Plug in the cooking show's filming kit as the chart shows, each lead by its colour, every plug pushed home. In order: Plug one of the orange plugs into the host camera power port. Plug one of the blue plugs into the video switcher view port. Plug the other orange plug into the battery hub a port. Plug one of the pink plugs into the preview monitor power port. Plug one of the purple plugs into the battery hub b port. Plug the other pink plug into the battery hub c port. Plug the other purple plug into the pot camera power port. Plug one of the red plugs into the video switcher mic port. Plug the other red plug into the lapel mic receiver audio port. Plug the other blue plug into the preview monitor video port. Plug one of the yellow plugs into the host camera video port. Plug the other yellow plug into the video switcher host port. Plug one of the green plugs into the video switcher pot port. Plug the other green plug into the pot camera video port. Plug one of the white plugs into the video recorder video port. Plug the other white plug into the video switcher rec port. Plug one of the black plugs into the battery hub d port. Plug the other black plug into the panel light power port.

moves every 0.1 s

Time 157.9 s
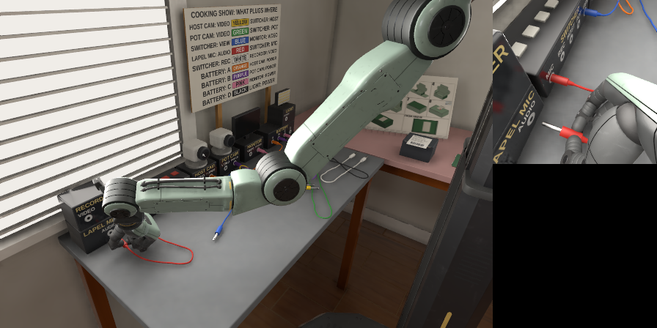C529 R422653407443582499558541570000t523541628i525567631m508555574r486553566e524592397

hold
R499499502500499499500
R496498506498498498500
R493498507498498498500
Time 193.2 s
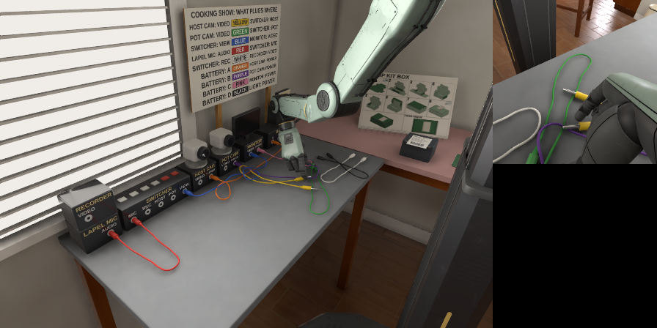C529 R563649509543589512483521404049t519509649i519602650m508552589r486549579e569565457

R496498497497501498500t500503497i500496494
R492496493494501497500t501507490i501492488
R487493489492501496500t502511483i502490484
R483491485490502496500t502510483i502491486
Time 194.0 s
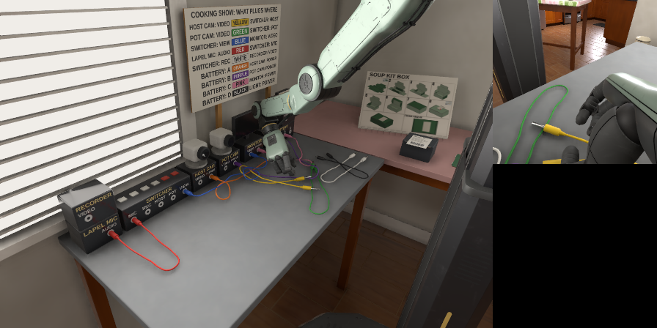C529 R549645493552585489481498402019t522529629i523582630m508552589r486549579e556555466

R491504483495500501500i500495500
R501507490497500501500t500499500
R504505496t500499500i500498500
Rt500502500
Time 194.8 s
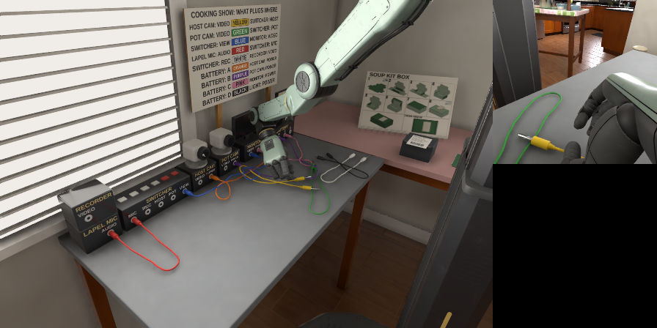C529 R547647488552584484481493402011t522534628i524575630m508552589r486549579e554555467

R509505499501501501500t500502500i500502500m500500501
R517510497
R523515494503502502500t500501500
R525519494505502503500
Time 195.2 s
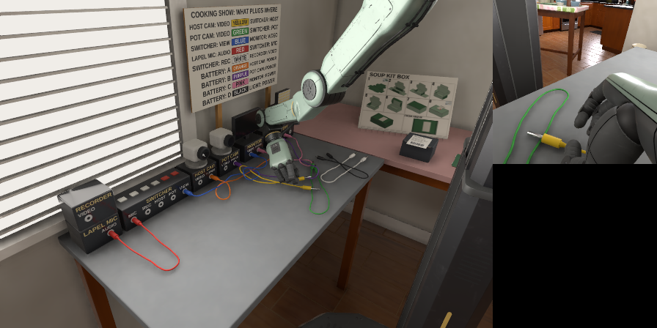C529 R554651487549586485479495402010t522536628i524577630m508552590r486549580e561561461

R519518494504501503500
R510515497503500502500
R505512499503499501500
R503509499502499501500
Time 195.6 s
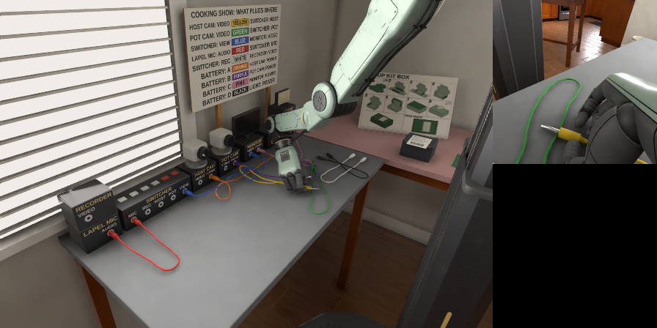C529 R560658485546588489479499402010t522536629i524577630m508552590r486549580e566566456

R501505500
hold
hold
hold
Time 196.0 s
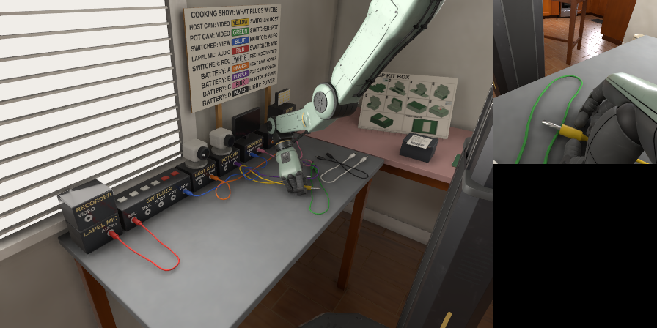C529 R560659486546589491479500402009t523536628i524577630m508552590r486549580e566566456

Rt500500501i500499501
R501501499t499504501i500496501
hold
Ri500495500
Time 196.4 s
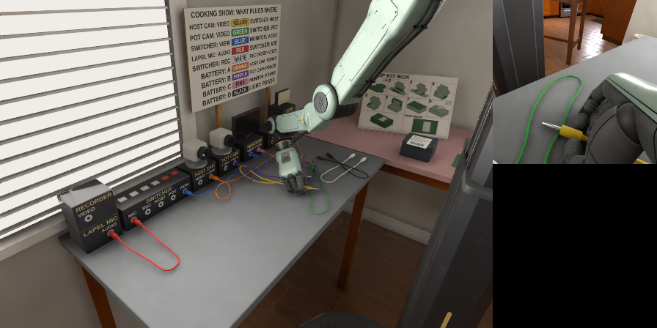C529 R560659486546589491479500402005t523539629i524574631m508552590r486549580e566566456

Ri501495500
Ri501495500
Rt500501500i501495500
Rt500502499i500496498m500500499r500500499
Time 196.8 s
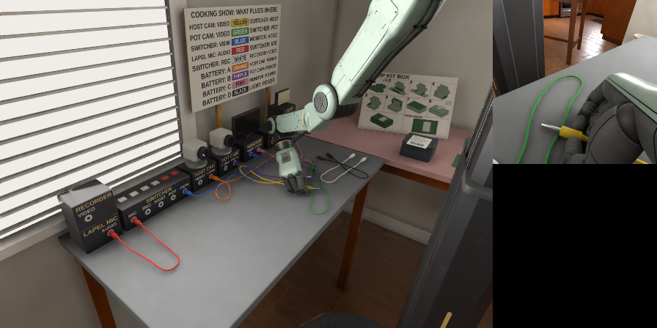C529 R560659486546589491479500402002t523540628i525569631m508552590r486549580e566566456

R500501499t501511495i502488494m500500497r500500497
R500496500498502499500t502520490i504481488m500499496r500500496
R500490501497504498500t503522488i505479487m500500496
R499487502497508498500t502519491i503483490m500500496r500500497
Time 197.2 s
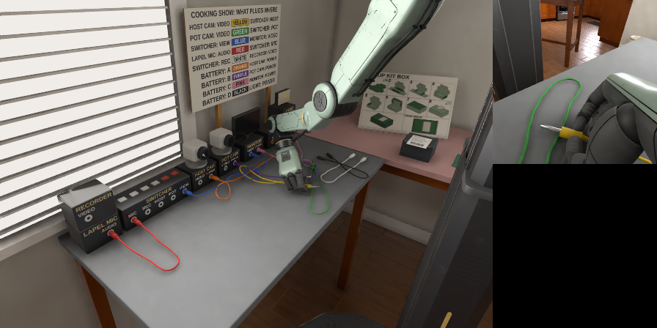C529 R560657486547588487476498403000t522541628i525567630m508552586r486549576e566565457

R499487502496514498500t502515493i503487492m500500496r500500497
R498486502495520497500t501510496i502491495m500500496r500500497
R495485503495524497500m500500496r500501497
R488487501496526498500m500500496r500501497
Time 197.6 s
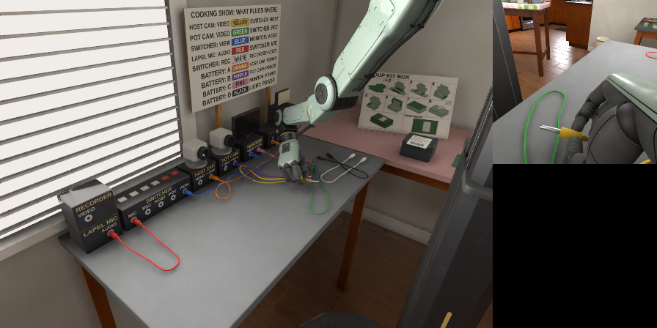C529 R558651486544584469450494414000t522541629i525567630m508552581r486549573e569562463

R482489499498528498500t502513494i502488494m500500496r500501497
R479491496500528499500t502515492i502486492m500501497r500501497
R477493495501528500500t503517491i502484490r500501497
R477494494502528500500t503519489i502482488m500502499
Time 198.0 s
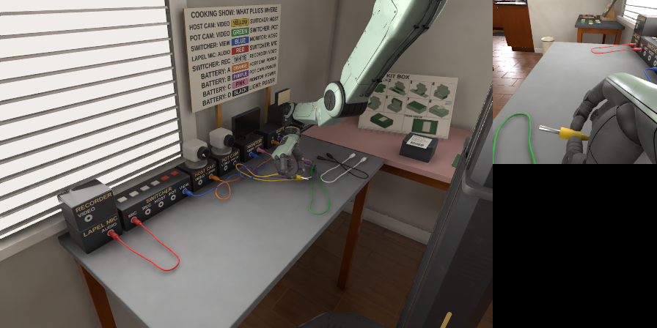C529 R549646484528583452418495443000t522541629i527567631m508553577r486551569e575567457

R478494494503528501500t503521488i502481487m500501499r500501498
R478495493504527501500t504522487i503480486
R478495493504528500500
R478496492504528500500
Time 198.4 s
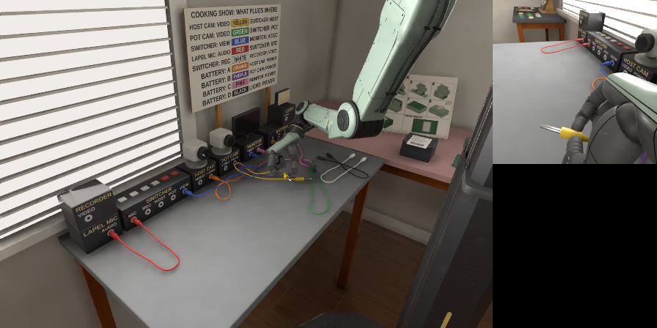C529 R538644481507586449402497482000t522542628i525567630m508554576r486552567e581575440

R478497493504528500500
R478498493503528499500
R478498493503528498500
R477499494502528497500
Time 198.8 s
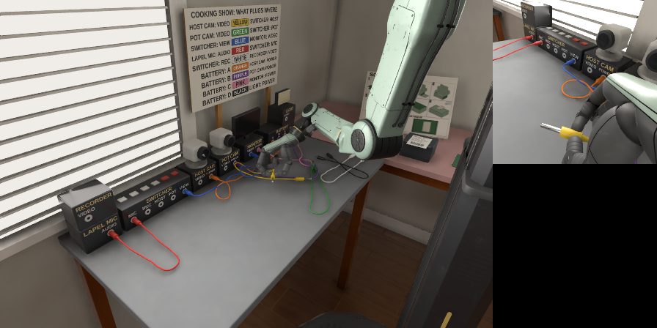C529 R527643479489588454403500524000t522542628i525567630m508554576r486552567e585580420

R477499494502527497500
R477499494502527496500
R477500494501527495500
R479500494501525496500
